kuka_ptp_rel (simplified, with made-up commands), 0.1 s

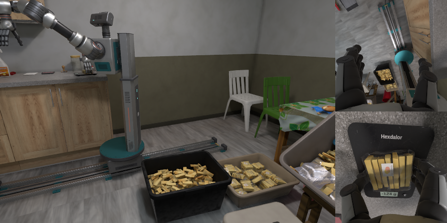R joints 109 65 -109 125 -84 84 108, 393 -288 949, 0 0 -100, -64 76 0, 89, tips 0 -57 145, 23 50 147, 0 50 147, -23 51 147. L joints 140 39 -121 86 126 -97 129, 591 339 1214, 0 0 -100, 0 -100 0, 126, tips 0 76 145, 23 -74 147, 0 -74 147, -23 -74 147. Torso joints 646. Base. Camera -562 1682 1205, 6 -94 -33, -100 -6 0

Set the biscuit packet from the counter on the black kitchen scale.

R: PTP_REL {A1 0.05, A2 -0.01, A3 0.04, A4 0.03, A5 0.05, A6 0.05, A7 0.04}
R: GRIP(74.2)
R: SET_thumb({thumb_x 0.0, thumb_y -4.1, thumb_z -1.0})
R: SET_index({index_x 0.0, index_y 2.4, index_z 0.0})
R: SET_middle({middle_x 0.0, middle_y 2.5, middle_z 0.0})
R: SET_ring({ring_x 0.0, ring_y 2.5, ring_z 0.0})
